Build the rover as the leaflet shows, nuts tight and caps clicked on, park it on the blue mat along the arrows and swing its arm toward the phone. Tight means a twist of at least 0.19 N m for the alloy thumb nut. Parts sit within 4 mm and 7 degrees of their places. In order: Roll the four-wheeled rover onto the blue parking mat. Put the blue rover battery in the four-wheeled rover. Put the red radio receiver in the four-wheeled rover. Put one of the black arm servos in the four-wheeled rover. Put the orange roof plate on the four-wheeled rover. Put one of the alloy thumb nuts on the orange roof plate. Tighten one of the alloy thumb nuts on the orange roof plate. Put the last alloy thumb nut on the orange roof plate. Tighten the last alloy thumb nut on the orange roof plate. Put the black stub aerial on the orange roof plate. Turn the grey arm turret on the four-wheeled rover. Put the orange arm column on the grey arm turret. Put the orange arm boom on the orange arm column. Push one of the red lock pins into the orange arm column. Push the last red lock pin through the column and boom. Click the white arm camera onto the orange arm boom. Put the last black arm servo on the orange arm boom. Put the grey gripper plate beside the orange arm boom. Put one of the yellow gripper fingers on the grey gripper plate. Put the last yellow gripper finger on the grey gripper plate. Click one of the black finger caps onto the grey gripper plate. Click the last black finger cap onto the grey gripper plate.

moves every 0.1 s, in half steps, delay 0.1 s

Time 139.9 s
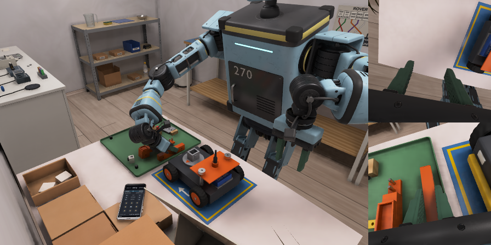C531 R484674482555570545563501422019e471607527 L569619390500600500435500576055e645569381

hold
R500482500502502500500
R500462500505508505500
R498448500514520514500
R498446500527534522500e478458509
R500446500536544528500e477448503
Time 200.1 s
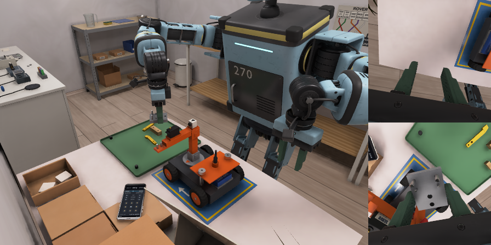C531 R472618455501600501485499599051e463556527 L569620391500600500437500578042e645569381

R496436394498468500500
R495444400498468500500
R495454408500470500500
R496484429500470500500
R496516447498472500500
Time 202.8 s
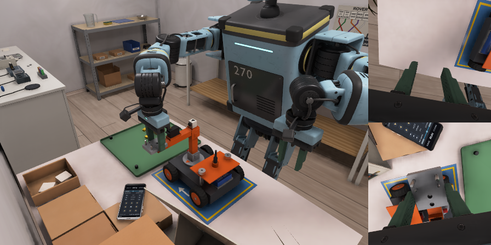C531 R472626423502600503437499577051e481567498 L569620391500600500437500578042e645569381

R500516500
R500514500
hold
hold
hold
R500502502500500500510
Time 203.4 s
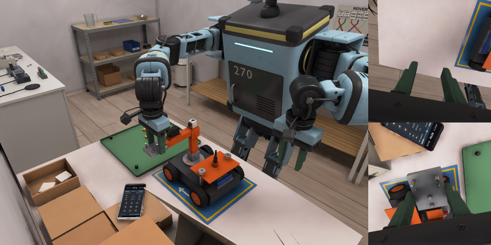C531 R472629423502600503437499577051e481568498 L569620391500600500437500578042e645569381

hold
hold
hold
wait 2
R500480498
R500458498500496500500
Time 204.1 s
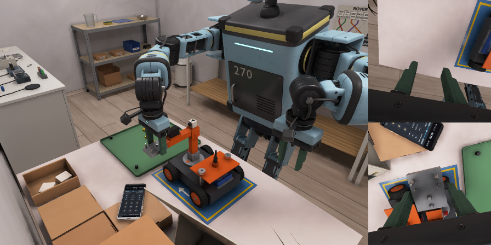C531 R472629424502600503437499577061e481568498 L569620391500600500437500578042e645569381

R498434500500488502500
R498422502502478502469
R497420506504470503500
R498434514504466501500
R495466534504464501500
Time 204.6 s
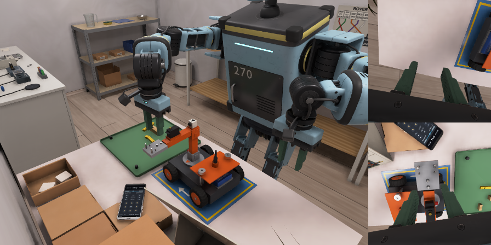C531 R471609425500600505422497562030e482558498 L569620391500600500437500578042e646569381

R490502555506460503500
R487538575506458503500
R485560585506458501500
R486574593508458499500
R486576595508456499500
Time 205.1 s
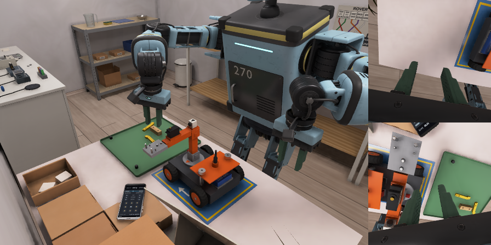C531 R468620445495599510404493527030e468560516 L569620391500600500437500578042e646569381

R486576595508456499500e460522577
R486578595508458499500
R486578593508458499500
R486576593508458499500
R486578595509458497500
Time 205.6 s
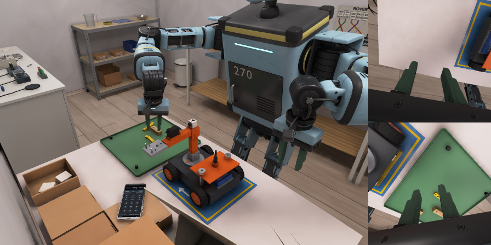C531 R464641470490599514401492486030e459568536 L569620391500600500437500578042e646569381

R486578595510456498500
R486576593510456498500
R486574591510460498500
R486570581509466497500e499520550
R488564565507472497500e501516536
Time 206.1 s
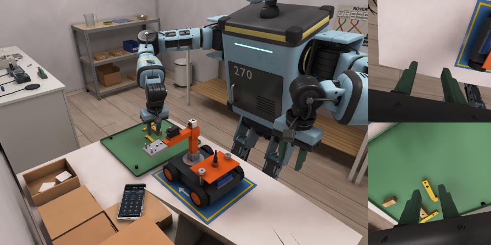C531 R460661495486597519414498450030e456575553 L569620391500600500437500578042e646569381

R492552541504482499500
R494542523
R497522508502498500500
R500506502
hold
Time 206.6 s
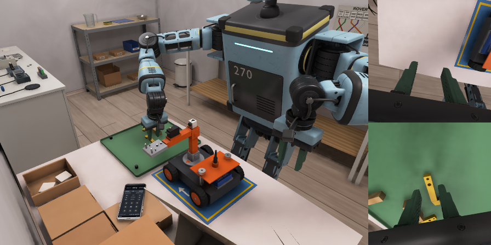C531 R459670501486597520418500442030e457578556 L569620391500600500437500578042e645569381

hold
R495514503498500500500
R493530507
R495536509
R495532505
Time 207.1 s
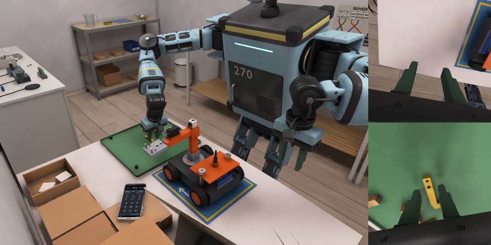C531 R458675502486597519418500442030e457581556 L569620391500600500437500578042e645569381

R497520504
hold
hold
R500500500500500502470
hold
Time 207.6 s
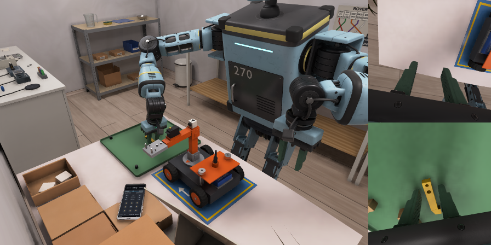C531 R457677503485597519418499442025e457582556 L569620391500600500437500578042e645569381

hold
hold
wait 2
R500478500
R500456500498496498500
R500434498499484496500
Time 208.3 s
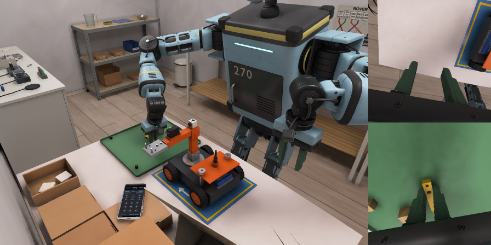C531 R457674502485597519419499442013e457580558 L569620391500600500437500578042e645569381

R499422492499470494500
R501414468499458492500e496452497
R503418438499448492500e497454469
R504426408499442492500
R504434391499442492500
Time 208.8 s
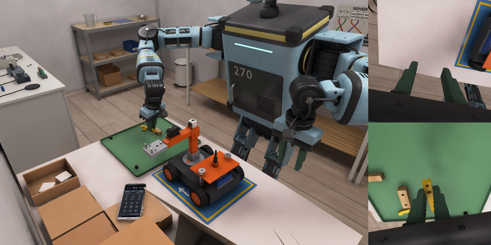C531 R458655496486598513440502420013e456570558 L569620391500600500437500578042e645570381

R505440385499442494500
R505440383497442495500
R505440383497442495500
R505440383497440495500
R505442383496440497500
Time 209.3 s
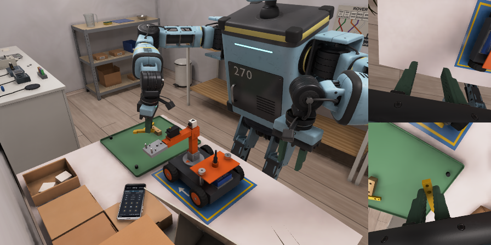C531 R459637462487599504496503400013e460563532 L569620391500600500437500578042e645570381

R505442383496442499500
R505442383496442501500
R507442388496442501500
R505450402497450504500
R504462420497460504500
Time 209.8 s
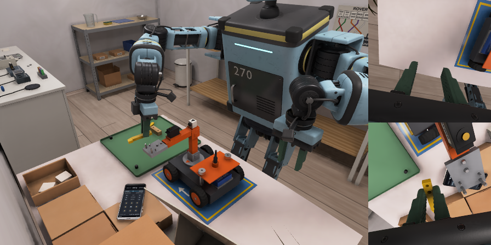C531 R461621431489599494548501412013e472561509 L569620391500600500437500578042e645570381

R502482448497472504500
R500500472498484502500
R499512490
R500514498
R500510502
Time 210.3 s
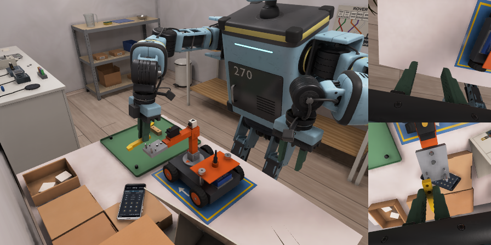C531 R462619421488599491563500422013e477562502 L569620391500600500437500578042e645570381

hold
hold
hold
R500502498500498500500
R498506498
R500510498
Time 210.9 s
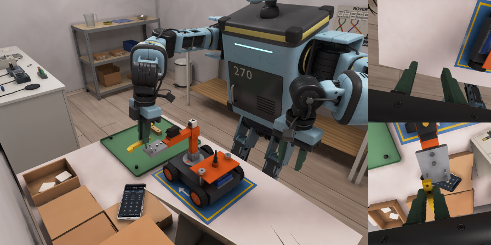C531 R462620421488599491563500423013e477562502 L569620391500600500437500578042e645570381

R502512500
R502514500
R500514502
hold
R500504500
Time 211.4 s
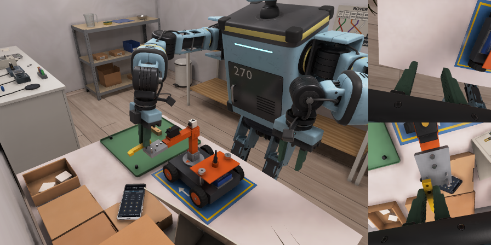C531 R462623421488599491563500423013e477564502 L569620391500600500437500578042e645570381

hold
hold
R500504500
R502510502
R502514502
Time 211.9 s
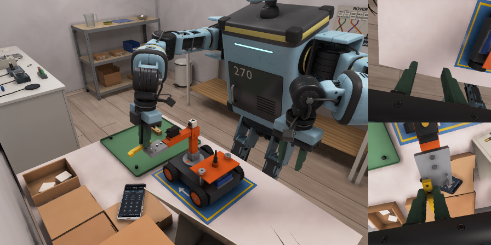C531 R462624421488599491563500423013e476565502 L569620391500600500437500578042e645570381

R500514500
R500508500
hold
hold
R500500500500500500510
hold
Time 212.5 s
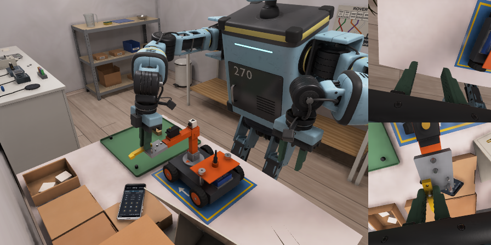C531 R462626421488599491563500423013e476566502 L569620391500600500437500578042e645570381

hold
hold
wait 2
R502480502500502500500
R503458505500504498500e501470504
R503448505498514498500
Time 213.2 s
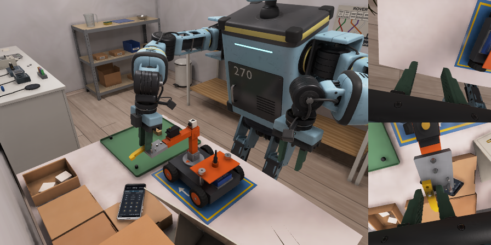C531 R463625421488599491563500422023e476565503 L569620391500600500437500578042e645570381

R504454511498524498507
R501476533499538496500
R494496556497550493500
R489524585495564491500
R488542605495572491500
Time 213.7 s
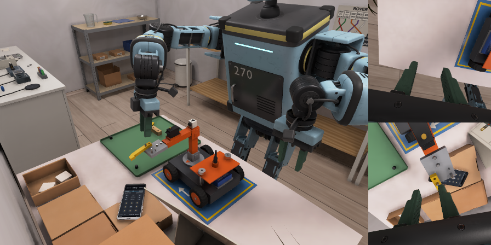C531 R462617430490599492533496406030e469558514 L569620391500600500437500578042e646569381

R489550616495576491500
R489552616495576491500
R489552618497576491500
R489552618498576490500
R489552616497578491500e483514603
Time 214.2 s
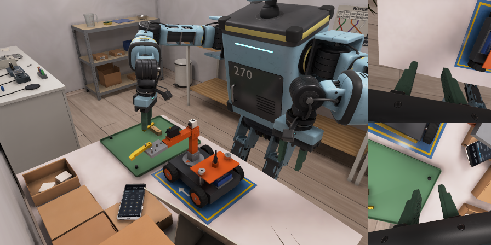C531 R459630461492599494464491407030e458562543 L569620391500600500437500578042e646569381

R487552615499578492500
R489550616499576492500
R489550618499576494500
R489552616499578494500
R487552615501578494500
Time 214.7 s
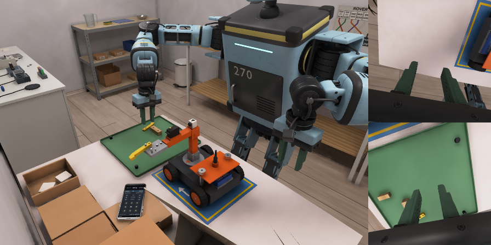C531 R456644493495600496411494454030e457568572 L569620391500600500437500578042e646569381

R487552615501576494500
R489552616501576494500e533516594
R489552616501576494500e537512588
R487550611501574496500
R491550600503566496500
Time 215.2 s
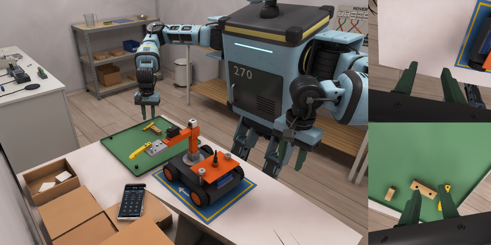C531 R452658524499600498403499524030e466573597 L569620391500600500437500578042e646570381

R492548582502554498500
R494544552502534498500
R496538524500516500500
R499522506
hold
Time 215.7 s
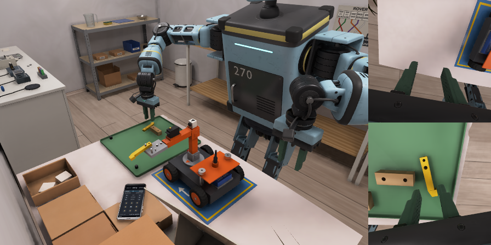C531 R450669539500600499417500556030e470576603 L569620391500600500437500578042e646570381

hold
hold
R500516498502500500500
R500532498
R500540500
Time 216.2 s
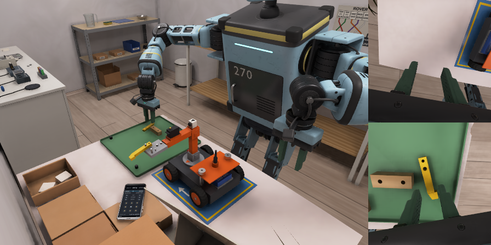C531 R451673539499600500417500556030e469577601 L569620391500600500437500578042e645570381

R500536500500500502500
R500522500
hold
hold
R500500500500500500470
hold
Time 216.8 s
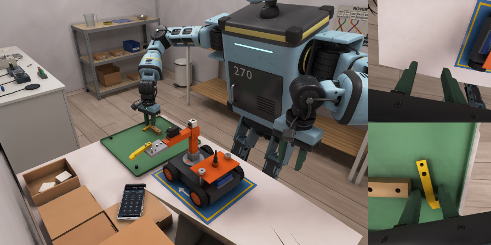C531 R451678539499600500417499556030e468579600 L569620391500600500437500578042e645570381

hold
hold
hold
hold
R502480500 L489492506503506505494
R503460494498498498500 L476484515509516507500
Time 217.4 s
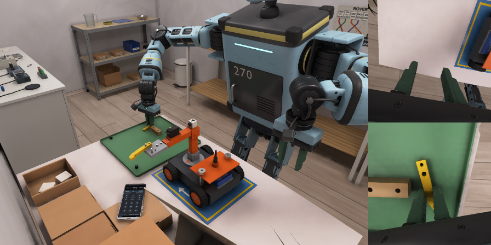C531 R451678539499600500417499556013e468579600 L569620391500600501438499578042e645570381

R509446477491492493500 L463476521512524512500e482488495
R517440456486484488500 L454470525514528516500
R526432431476476482500e498480500 L445464530515534520500
R537428413469468479500 L438460535517540523500
R539424403462466480500 L434456537518542527500
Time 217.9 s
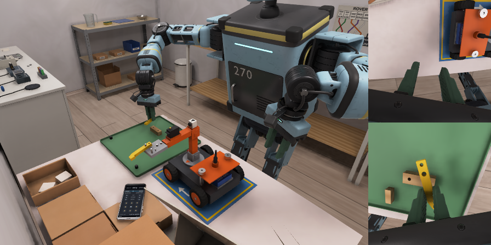C531 R457660525512598484410518539013e469574601 L555611399486598516466479592036e639567379

R541424401461466480500 L432454538518542531500
R539420401456466481500 L431450540515542533500
R539420401456468483500 L429450540513542536500
R539420403454470485500 L429450540511540538500
R541418403451472487500e483498467 L432450538510538540500
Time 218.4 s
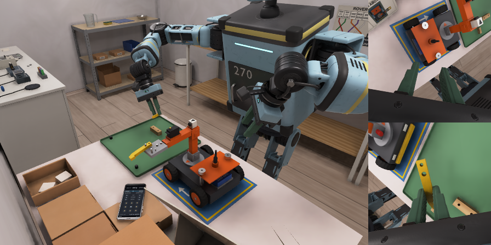C531 R467641501534584458408539503013e466573597 L538599408469588536508464593036e631567378

R538418405451474491500 L432450538510538542500
R538418405451476493500 L432450538508536542500e458506500
R538418405449476492500 L429448540506534543500
R536416404446478494500 L429448540505532545500
R536418406446482494500 L432452538503530547500
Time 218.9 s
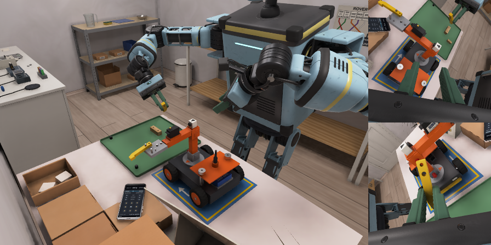C531 R477618475554556437416538462013e462574586 L519584419454569555551470580036e619569377

R536414406446486496500 L434450537501526549500
R536414408444488498500 L440458538502522543500
R536416410444492498500 L446468536503516537500e456516508
R532424418448494498500 L453480533502512529500e463512507
R527432427456496499500 L461488531499508520500
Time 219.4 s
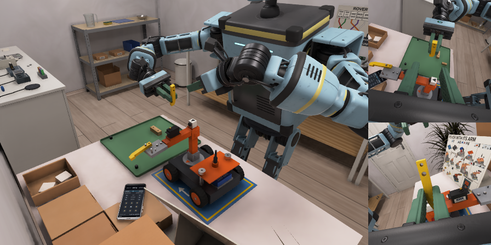C531 R487595450563518425423515438013e459584570 L503573428444548567574494567036e606575378

R520448444466498499500 L470498526500504512500
R514462464476500498500e503520464 L479504521499502506500
R507482481486502500500 L490508513500500502500
hold
R502502500500500500500 L500502500
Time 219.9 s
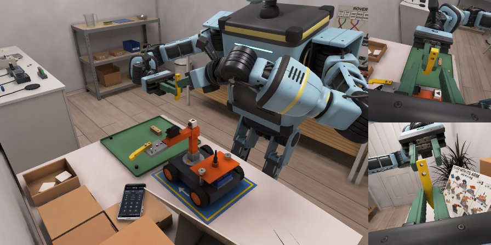C531 R492585439564500423423500436013e459592558 L497573434442544569577500564036e599577380

hold
L497500504
L491500517
L486502528502500500500
L479508531
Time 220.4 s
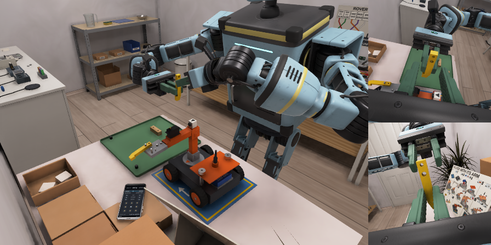C531 R492585439564500423423500436013e459592558 L495574437442543569577500564036e597577381

L479514529
L485510516
L495504505
hold
L502500500500500500464
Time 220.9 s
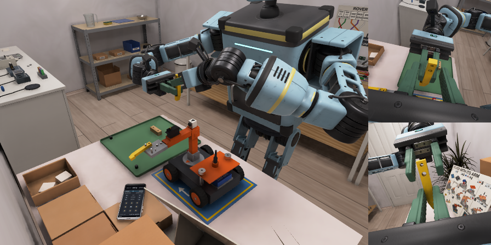C531 R492585440564500424424500436013e459592558 L492576441442543569576500564036e594578382

hold
hold
hold
hold
hold
R500500500500500500515
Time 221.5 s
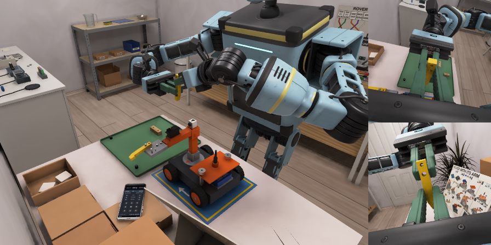C531 R492585440564500423423500436013e459592558 L492576441442543569576500564013e594578382

hold
hold
hold
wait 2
R485500516 L503502492494502501500
R471504532502500500500 L502506484485504504500
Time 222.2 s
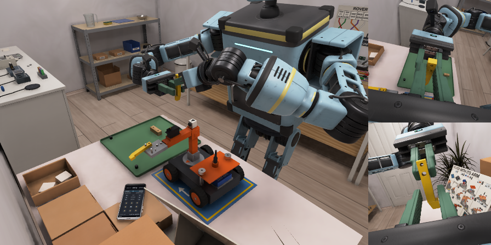C531 R491585441564500424424500436028e459592559 L493576440442544569577501564013e594578382

R462518541510500501500 L494518483469510507500
R458538536522502503503 L486532484452516513500e483474506
R456570526542506506500 L481546481439522515500e474468508
R453600517557512509500 L475554476431528516500e466470513
R447618514567518510500 L475558476428534511500e459472518
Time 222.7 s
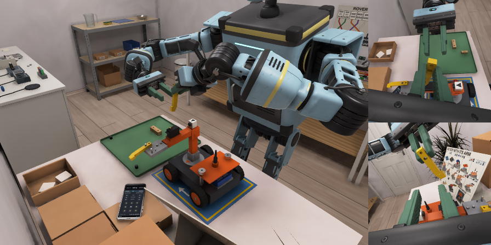C531 R479600449560525424420515442031e458584567 L489586435446566553584535541013e589572383

R443622518569524512500 L474554474426538509500e457470520
R440624519569530514500 L474554474426540505500e454470523
R440626521566534516500 L475556476429542502500e454474525
R440620521564538518500 L476550474432546498500e453472531
R440624523562542521500 L476554472432548494500
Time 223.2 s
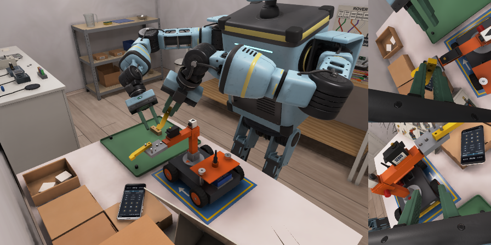C531 R463633454534574442406529482031e456570559 L482601428458589519586546477013e576565390

R438620523555546524500 L476550474435550490500
R438616523551548526500 L478550474438550485500
R444604520543544527500e510506423 L479544477444544484500
R453592515533538525500e509540443 L483540481454536483500
R473576508520526517500e506552462 L488534488470526487500
